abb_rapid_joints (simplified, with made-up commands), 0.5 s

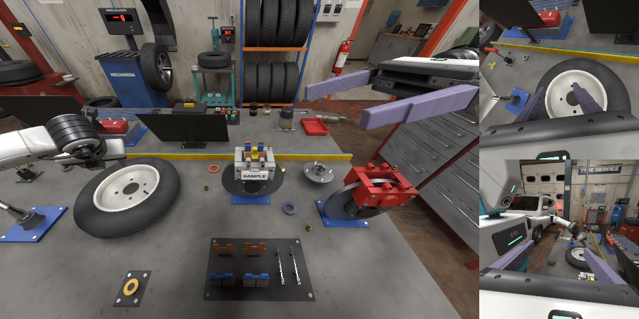R joints 53 47 -14 98 -42 89 -35, 392 -147 1267, -18 97 -17, 98 16 -14, 128. L joints 90 67 -95 112 -132 87 72, 532 438 995, 45 46 -77, 47 -85 -23, 71. Torso joints 394. Base. Head 0 43. Camera 153 0 1369, 73 0 -68, 0 -100 0
T_ROB_R: MoveAbsJ [52.7,47.1,-14.2,98.5,-42.4,88.6,-35.1], v10, fine, tool0;
T_ROB_R: g_MoveTo 128.0;
T_ROB_L: MoveAbsJ [89.8,66.9,-94.5,112.0,-131.9,87.1,71.9], v10, fine, tool0;
T_ROB_L: g_MoveTo 71.5;
Set_torso [394.2];
Set_base [0.0,0.0,0.0];
Set_head [-0.1,42.9];

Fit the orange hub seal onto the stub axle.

T_ROB_R: MoveAbsJ [53.0,47.1,-14.2,98.3,-42.3,88.6,-34.9], v10, fine, tool0;
T_ROB_L: MoveAbsJ [90.3,50.4,-93.6,102.9,-124.0,84.1,70.3], v300, fine, tool0;
Set_torso [392.0];
